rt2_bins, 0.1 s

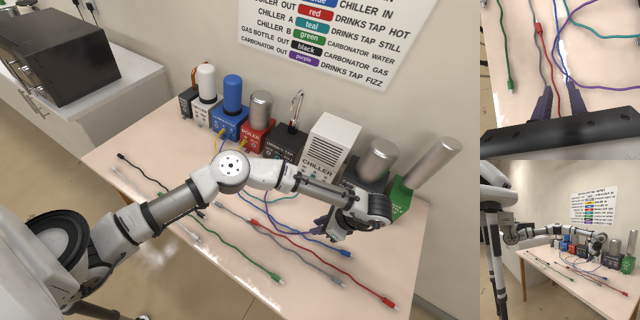R 715 -364 132, -2 41 -91, 100 5 0, 28. Base. Camera 302 -329 829, 54 35 -76, 57 -82 3

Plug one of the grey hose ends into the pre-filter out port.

0 128 128 128 128 128 128 191 125 144 128
